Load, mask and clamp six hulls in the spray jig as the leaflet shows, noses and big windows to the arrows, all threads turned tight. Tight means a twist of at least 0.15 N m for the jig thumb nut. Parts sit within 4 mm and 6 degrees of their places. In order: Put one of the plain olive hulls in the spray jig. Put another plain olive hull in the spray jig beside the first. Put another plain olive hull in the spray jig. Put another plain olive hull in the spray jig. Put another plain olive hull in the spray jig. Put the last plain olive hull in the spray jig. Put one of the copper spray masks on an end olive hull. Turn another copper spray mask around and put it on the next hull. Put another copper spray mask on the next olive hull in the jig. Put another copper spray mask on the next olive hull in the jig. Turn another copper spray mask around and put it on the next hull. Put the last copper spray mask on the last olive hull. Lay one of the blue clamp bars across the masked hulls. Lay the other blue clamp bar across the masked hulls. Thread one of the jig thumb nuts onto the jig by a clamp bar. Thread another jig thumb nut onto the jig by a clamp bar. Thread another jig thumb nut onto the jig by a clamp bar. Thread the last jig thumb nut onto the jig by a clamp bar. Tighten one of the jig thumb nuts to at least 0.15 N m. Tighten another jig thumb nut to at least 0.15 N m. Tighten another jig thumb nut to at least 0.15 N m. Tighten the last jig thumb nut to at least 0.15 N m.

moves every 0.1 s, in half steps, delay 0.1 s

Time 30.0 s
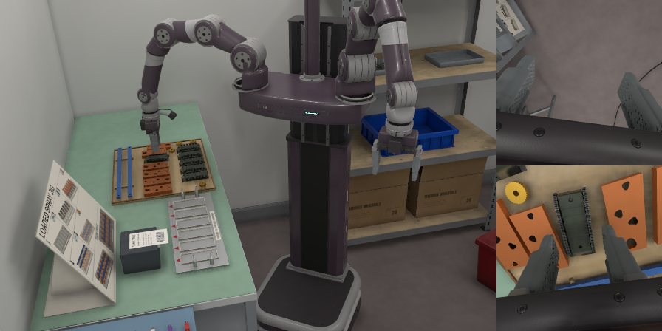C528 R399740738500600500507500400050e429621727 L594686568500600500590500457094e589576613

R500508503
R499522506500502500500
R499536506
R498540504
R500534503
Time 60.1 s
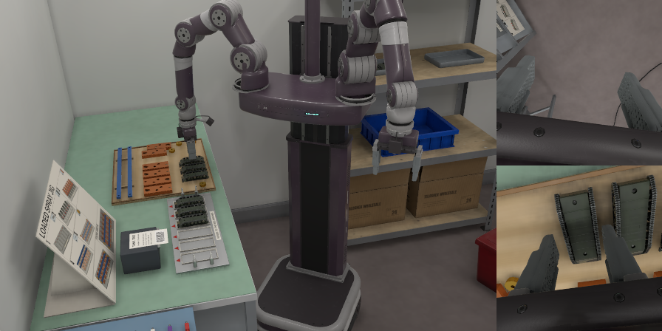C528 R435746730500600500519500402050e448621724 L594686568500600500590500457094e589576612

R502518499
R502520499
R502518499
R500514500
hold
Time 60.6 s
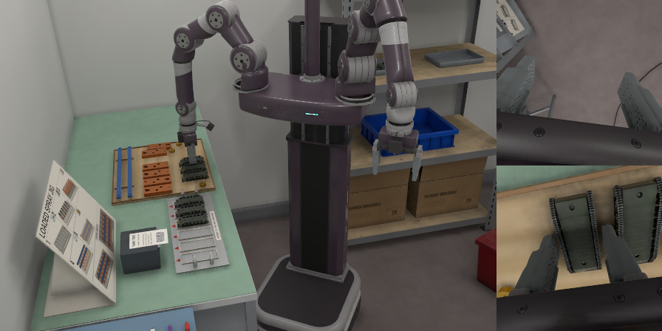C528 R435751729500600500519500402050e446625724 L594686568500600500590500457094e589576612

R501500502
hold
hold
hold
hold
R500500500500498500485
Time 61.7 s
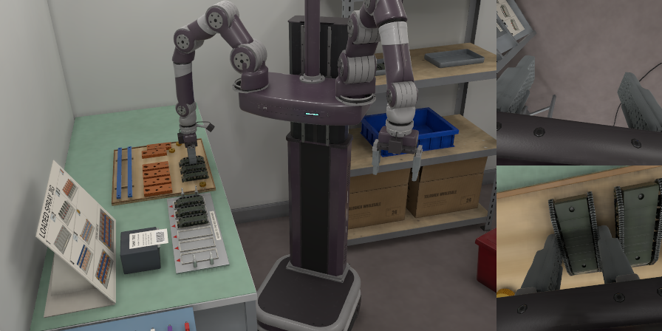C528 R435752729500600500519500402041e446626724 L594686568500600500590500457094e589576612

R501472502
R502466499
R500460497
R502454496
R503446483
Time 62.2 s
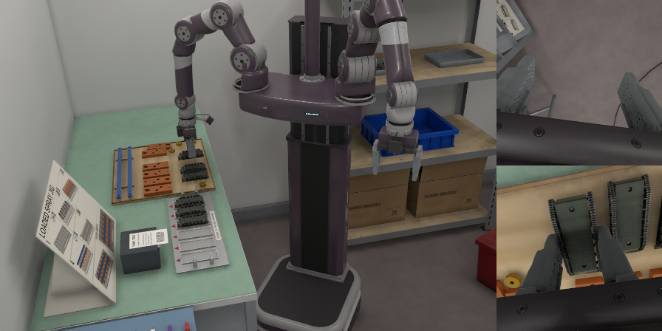C528 R435743729500600500520500402041e448619723 L594686568500600500590500457094e589576612

R505436462
R506444434
R511466406
R513484389
R513496382e501494413
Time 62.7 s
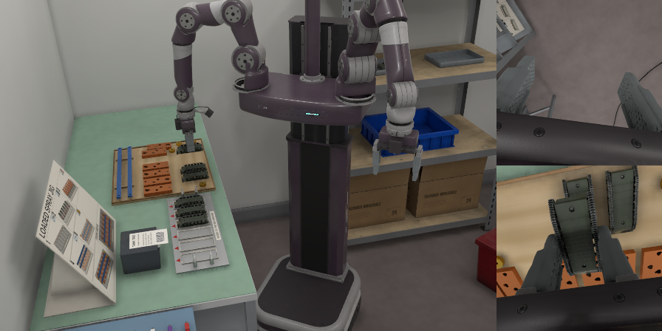C528 R436730712500600501519501402041e451605711 L594686568500600500590500457094e589576612

R512500380e509502410 Le501500502
R513500382e513504409
R513500382e517502411
R513500382e525506415 Le500500500
R512500380e527508418
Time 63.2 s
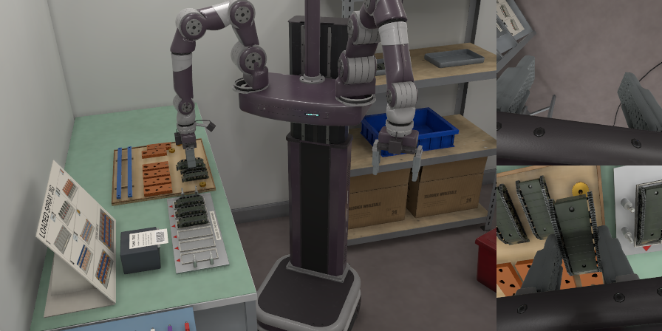C528 R440730679500600501519501402041e453605686 L594686568500600500590500457094e589576612

R512500380e525510422 Le500500500
R512500380e526512427 Le500498500
R513500382499500498500e527516431 Le502496499
R513500382
R512500380
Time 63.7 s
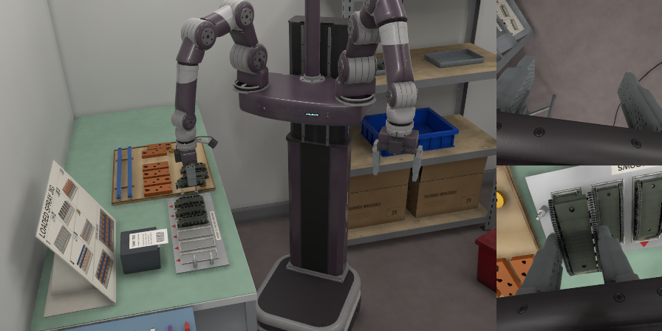C528 R443730646500600502519502402041e461608665 L594686568500600500590500457094e589576612

R512502380497502500500
R512504380
R512514390
R509534407
R507554431
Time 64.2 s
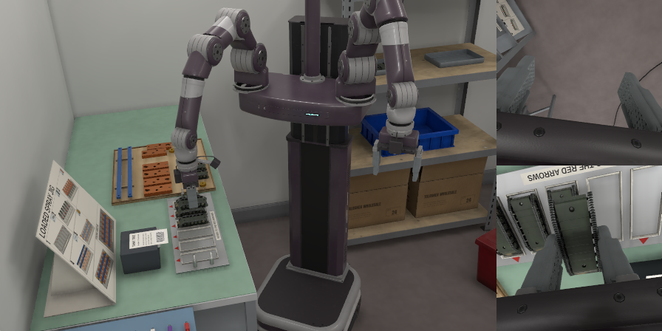C528 R447732614500600501519501402041e466616648 L594686568500600500590500457094e589576612

R505570462
R503568483
R502548496
R500526500
hold
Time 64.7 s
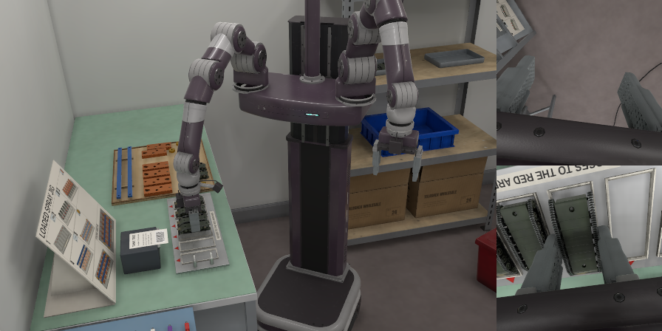C528 R448748606500600501519500402041e466632641 L594686568500600500590500457094e589576612

hold
hold
R501506504
R502514506
R501514504
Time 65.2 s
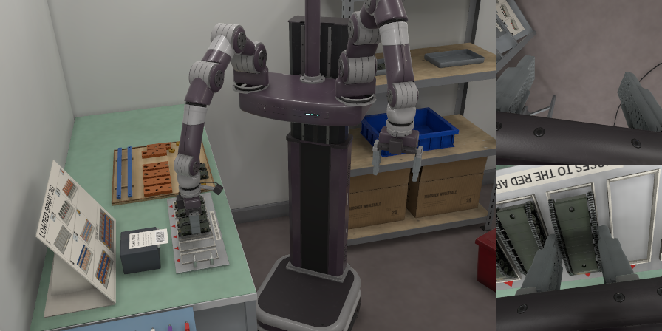C528 R448749607500600500519500402041e466634641 L594686568500600500590500457094e589576612

R501512502
hold
hold
hold
R500500503500500500510
R500500503500500500509
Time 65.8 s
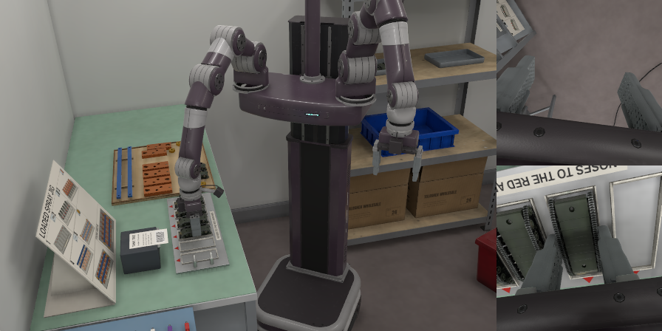C528 R448752607500600500519500402041e466636640 L594686568500600500590500457094e589576612

hold
hold
R500490500
R500478500
R500472503
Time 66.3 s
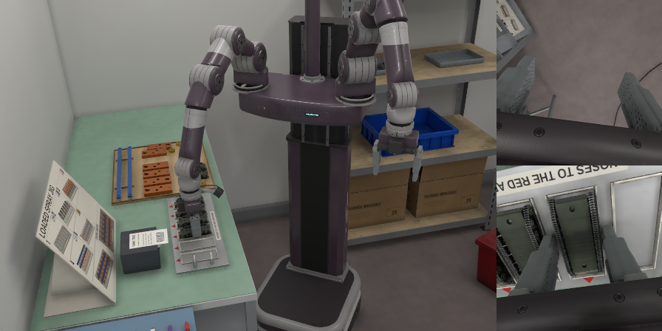C528 R448751607500600500519500402050e466636640 L594686568500600500590500457094e589576612

R501470504
R499460508
R499444516
R498438538
R496446570
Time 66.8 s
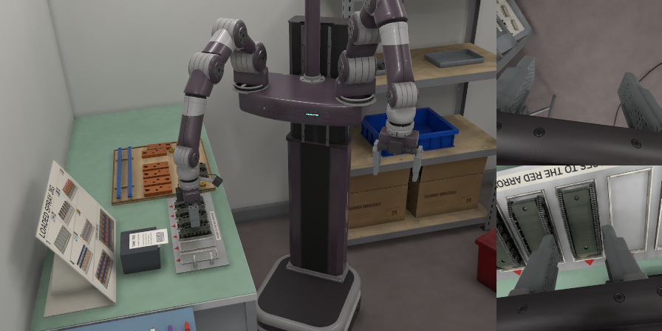C528 R448741608500600500519500402050e466626643 L594686568500600500590500457094e589576612

R492464595
R489484614
R489496624
R490498626
R490498626e479480567
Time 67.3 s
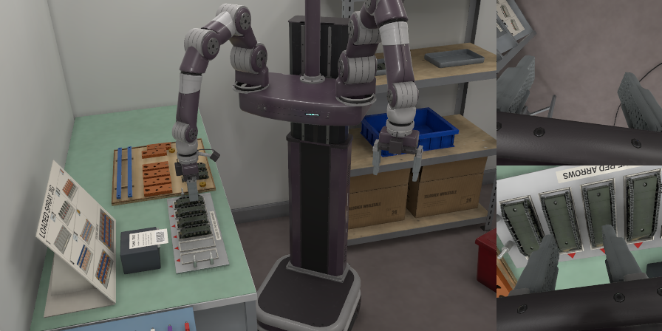C528 R445733634500600499519499402050e463612656 L594686568500600500590500457094e589576612

R491500625e480488571
R493500626
R491500627
R490500626
R490498623e482496587
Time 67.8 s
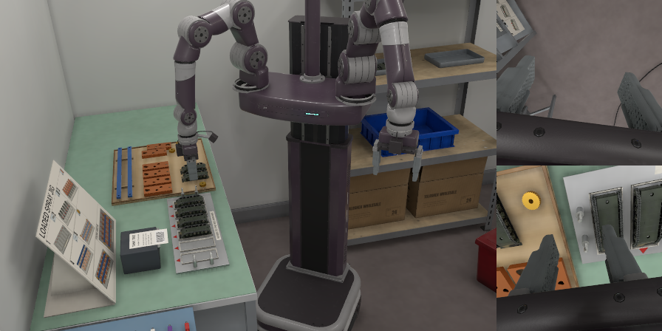C528 R442733668500600500519500402050e456608676 L594686568500600500590500457094e589576612

R490498623e498500596
R490498626500500500500e502502598
R490502619e502506592 Le500498500
R489510607e501514580 Le499496498
R492530585
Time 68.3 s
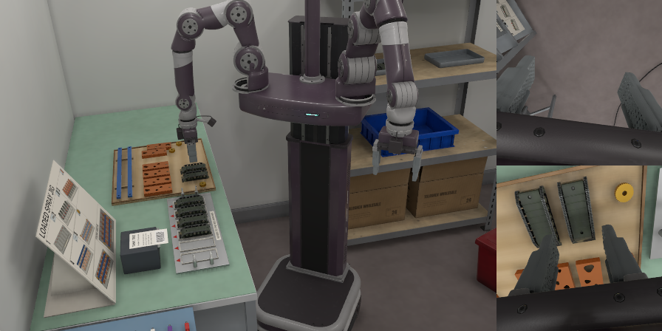C528 R439733701500600499519499402050e452607701 L594686568500600500590500457094e589576612

R495552555
R498558528
R499544513
R501524504
R501508502
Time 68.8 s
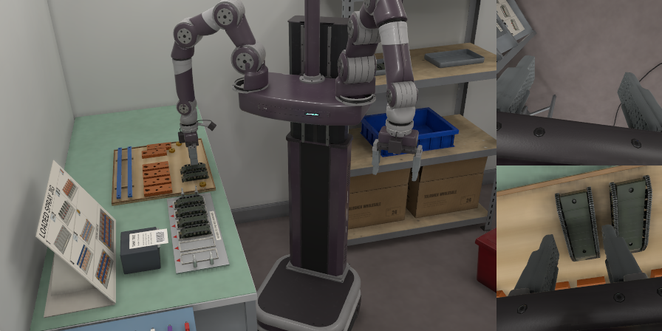C528 R438746715500600500519500402050e448620712 L594686568500600500590500457094e589576612

hold
hold
R500500500
hold
hold
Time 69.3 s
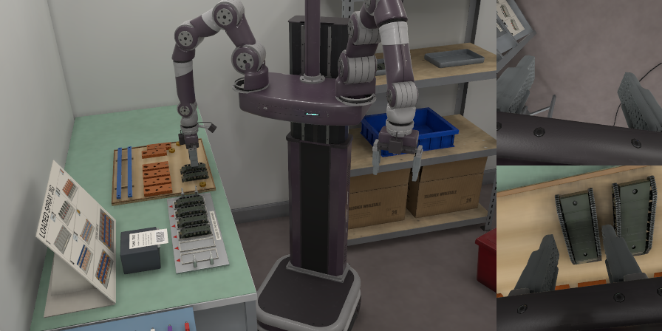C528 R438746715500600500519500402050e448620712 L594686568500600500590500457094e589576612

hold
R502510499
R500522497
R499524498
R500522500
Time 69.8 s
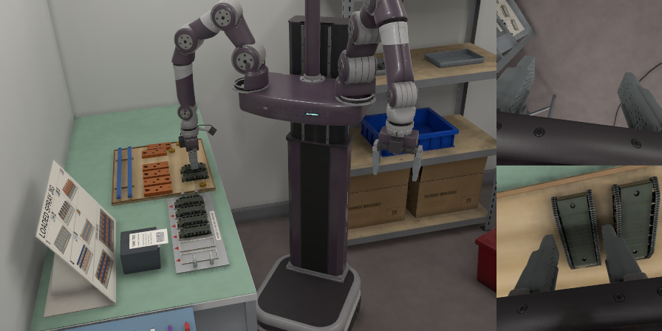C528 R438750714500600500519500402050e448623712 L594686568500600500590500457094e589576612

R503512500
hold
hold
hold
R498500501500498500485
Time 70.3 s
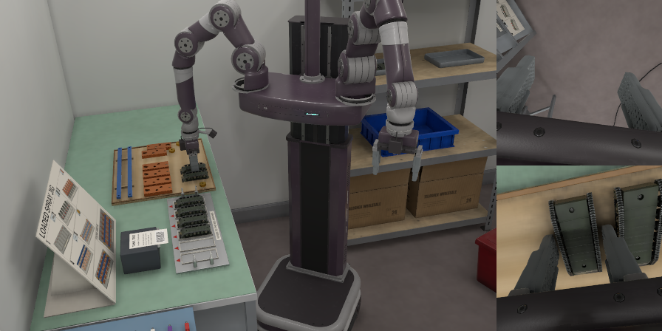C528 R438752714500600500519500402050e448626712 L594686568500600500590500457094e589576612

hold
R501498502500500500500
hold
hold
R500488500500500500491
R500474500e494476502 Le500498500
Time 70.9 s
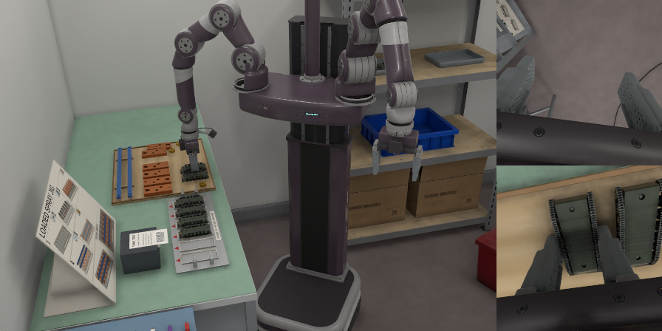C528 R438752714500600500519500402041e448626712 L594686568500600500590500457094e589576612

R500468500e490468503 Le500498500
R503466500e496466501 Le500500500
R502458499e499458498 Le500502500
R503450490e500450493 Le500502500
R503440470e501442474 Le500502500
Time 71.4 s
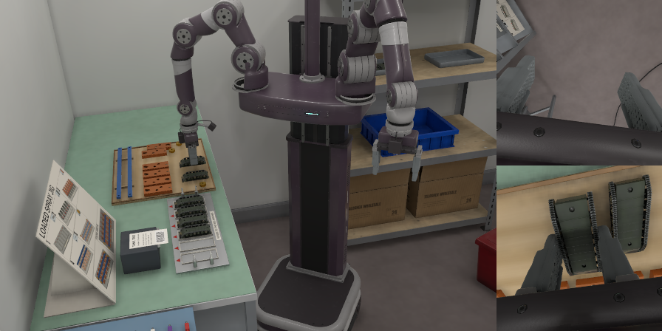C528 R438743714500600500519500402041e447617712 L594686568500600500590500457094e589576612

R505438449e503438456 Le500502500
R510454421
R515476398e507478414
R514492386e514494406
R514500383e528504406 Le501500504
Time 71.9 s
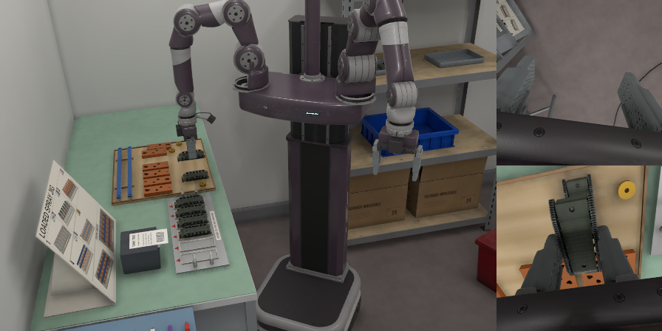C528 R440730693500600500519500402041e449604692 L594686568500600500590500457094e589576612

R512500383e537506411
R510498381500500500500e539506417 Le500498500
R510498381e538510423 Le500498500
R512498380
R515500381
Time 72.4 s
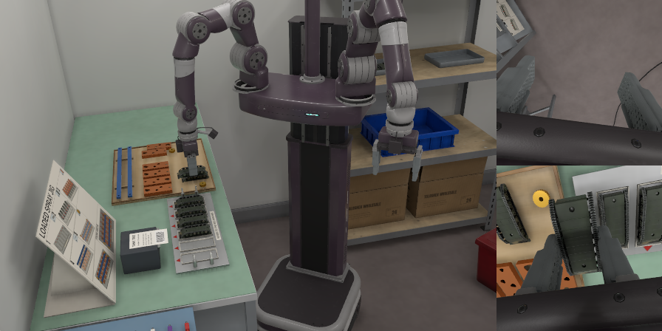C528 R443730661500600501519501402041e459606669 L594686568500600500590500457094e589576612

R512500380497500500500
R512500380
R513500382
R513500382
R514500379
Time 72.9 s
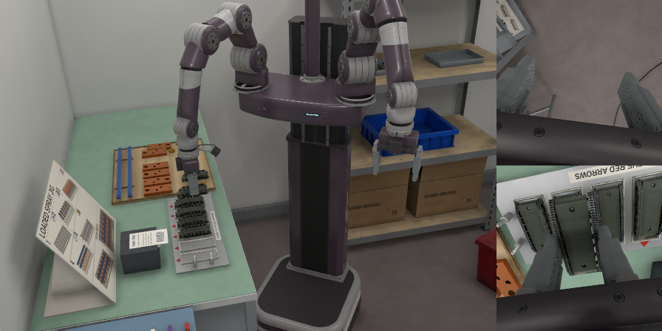C528 R447730628500600501519501402041e465611651 L594686568500600500590500457094e589576612

R514502379
R512506383
R511524399
R510544419498500501500
R506562446
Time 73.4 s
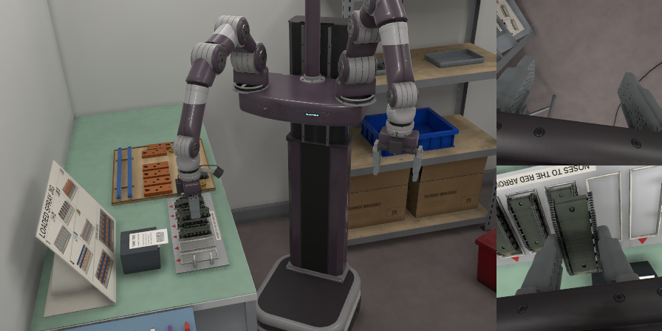C528 R450732599500600501519501402041e469622639 L594686568500600500590500457094e589576612

R503570473
R503556490
R502536499
R500516500
R500506503
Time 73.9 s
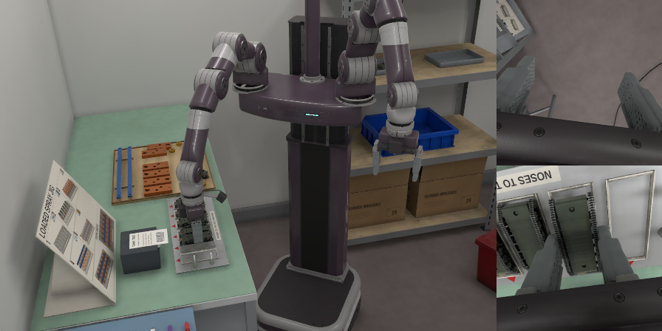C528 R451747591500600501519501402041e470638634 L594686568500600500590500457094e589576613

hold
hold
R500506503
R501512504
R501514504
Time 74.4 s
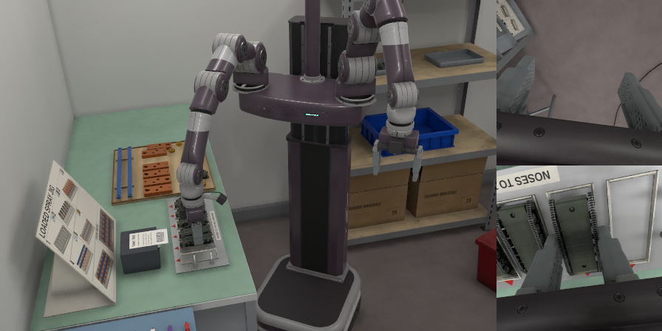C528 R451749591500600501519501402041e470641634 L594686568500600500590500457094e589576613

R500512503
hold
hold
R500500503
hold
R500500503500500500510
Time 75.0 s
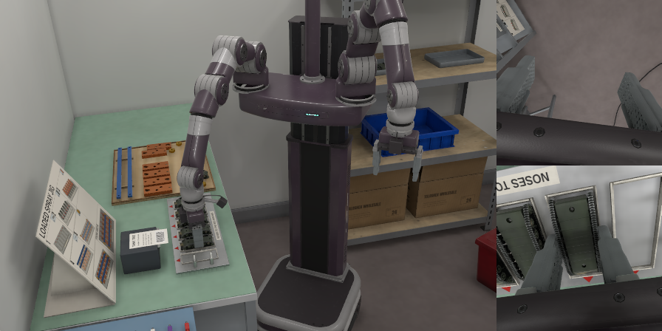C528 R451751591500600500519500402041e469642634 L594686568500600500590500457094e589576613

R500500503500500500509
hold
hold
R500496500
R500486500
R500474503
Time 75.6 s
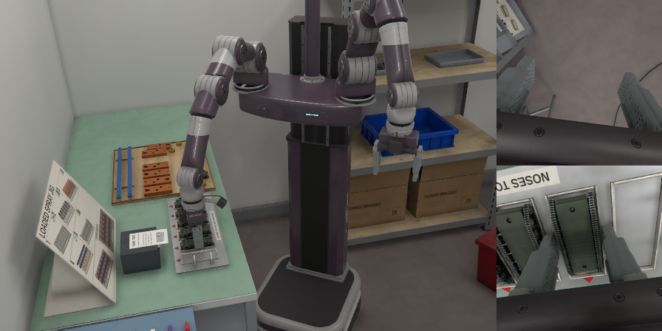C528 R451752591500600500519500402050e469642634 L594686568500600500590500457094e589576613

R500468503
R501466504
R499452513
R498438524
R495442555
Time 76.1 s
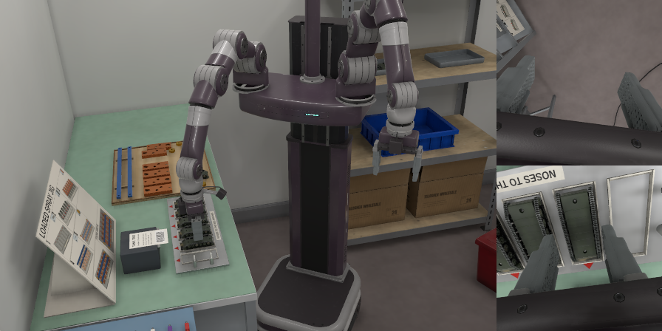C528 R451742592500600500519500402050e470633635 L594686568500600500590500457094e589576613

R492454585
R490472606
R491490620
R490498626
R488500627
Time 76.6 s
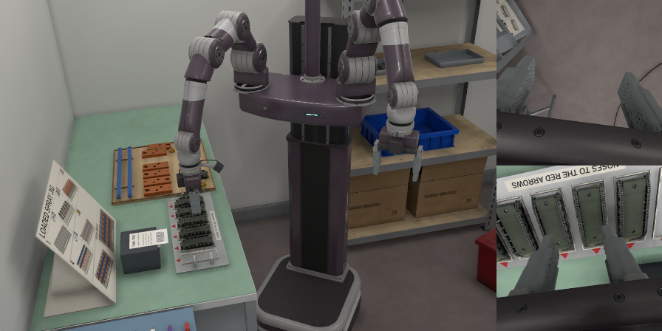C528 R449733615500600499519499402050e467616646 L594686568500600500590500457094e589576612

R490500626
R490498626
R491498627
R491500627
R490500626e469492577
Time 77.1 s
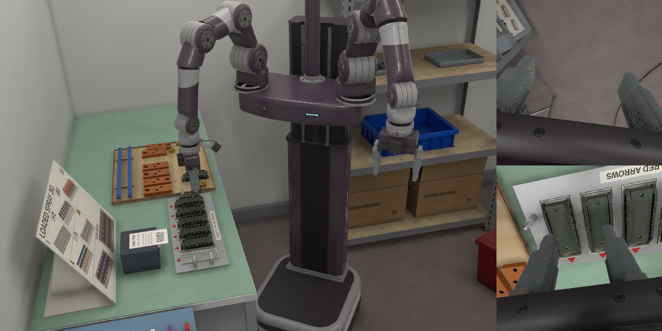C528 R445732649500600499519499402050e459608663 L594686568500600500590500457094e589576612

R490500626502500499500e483496589 Le500498500
R491498625e500500599 Le500498500
R490500623e499502597
R492508612e493508586 Le500498500
R490518596500500500500e488520575
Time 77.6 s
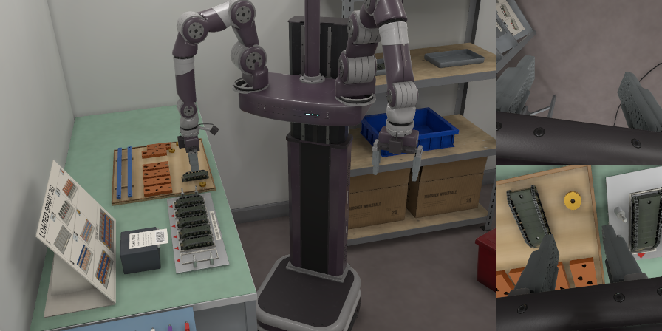C528 R442733683500600500519500402050e454607687 L594686568500600500590500457094e589576612

R492540567e490540554 Le500498500
R494556539e482556533 Le500498500
R496550518e478548514
R496534505e482534503
R498516501e492516499
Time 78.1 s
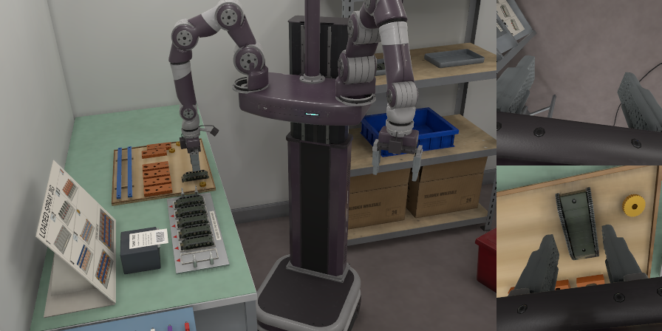C528 R441744699501600500519500402050e446617700 L594686568500600500590500457094e589576612

Re496504498
hold
hold
hold
hold
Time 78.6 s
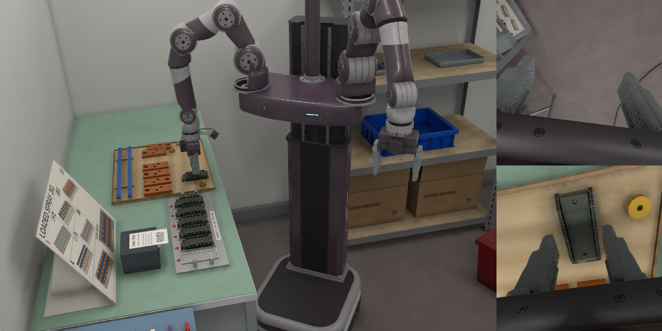C528 R440746699500600500519500402050e445619699 L594686568500600500590500457094e589576612

R503506500
R502512499
R500518500
R500520500e483522500
R500518500
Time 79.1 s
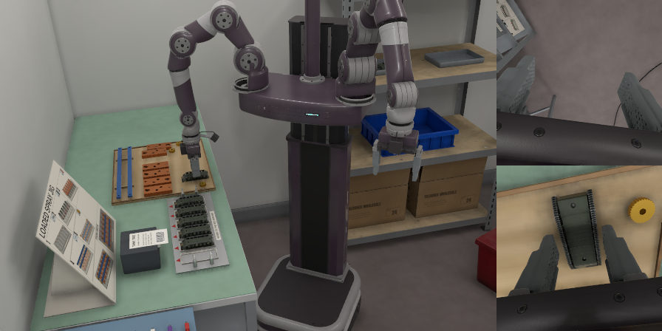C528 R440749699500600500519500402050e444622699 L594686568500600500590500457094e589576612

R501514502
R501508502
hold
hold
R501498502500502500485
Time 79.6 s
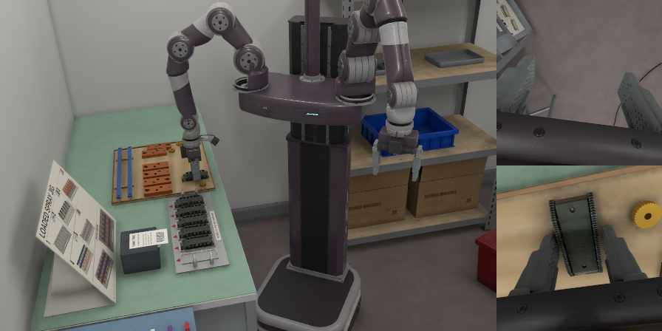C528 R441752699500600500519500402050e442625699 L594686568500600500590500457094e589576612

hold
R500498500500500500500
hold
R501496502500500500491
R501486502
R501476502
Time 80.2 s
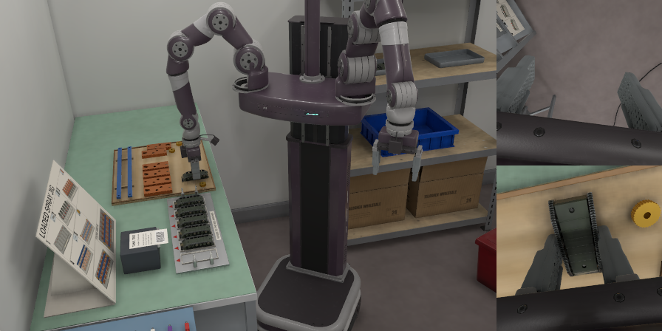C528 R440751699500600500518500402041e442624699 L594686568500600500590500457094e589576612

R501468502
R500464500
R500458497
R501450492e503452490 Le500500500
R504440472e500442473 Le498500501
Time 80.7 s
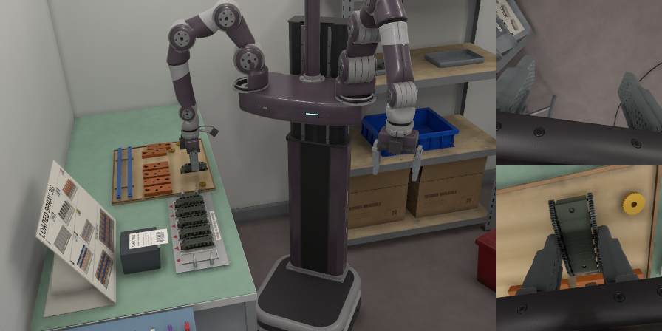C528 R440742698500600500518500402041e444616699 L594686568500600500590500457094e589576612

R505438449e499440451 Le500502500
R508456423e505456425 Le500502500
R511476399e511478406 Le500502500
R512490387e513492395 Le500502500
R513498385e510500391 Le500502500
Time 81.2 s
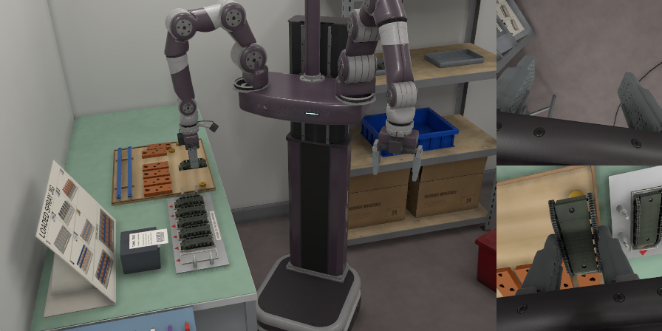C528 R443730678500600501518501402041e446603682 L594686568500600500590500457094e589576612

R513502385e511502393 Le500502500
R513502385e518504398 Le500502500
R511502386e528506408 Le500502500
R513502385498498501500
R513500385
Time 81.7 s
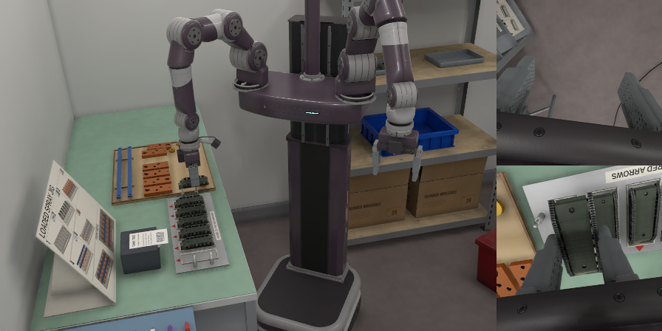C528 R446730645500600501519500402041e452604654 L594686568500600500590500457094e589576612

R514500383
R515500381
R512500380
R512500380
R512502380
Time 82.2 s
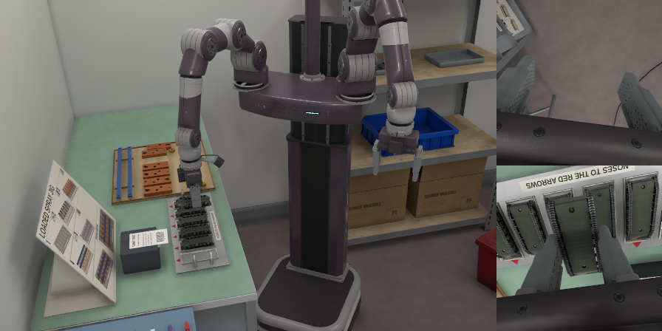C528 R450730612500600501519501402041e463609639 L594686568500600500590500457094e589576613

R512502380
R513506385
R511524399
R509546417
R507564448
